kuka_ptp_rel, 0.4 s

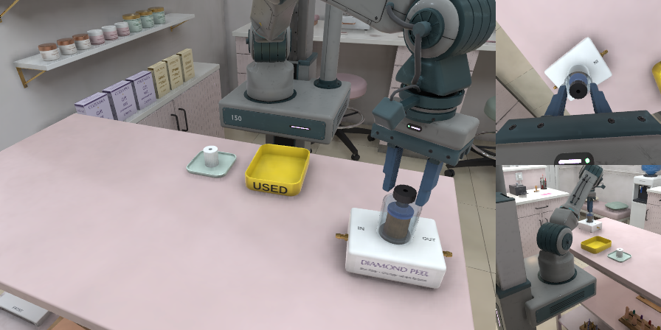R joints -20 54 40 58 -31 78 -103, 579 403 140, 0 0 -100, -40 -92 0, 39. Torso joints 515. Base. Camera 1031 366 445, -76 -36 -54, -40 92 -4

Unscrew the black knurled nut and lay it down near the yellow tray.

PTP_REL {A1 -3.80, A2 -2.13, A3 -9.38, A4 0.29, A5 7.65, A6 -2.23, A7 43.77}
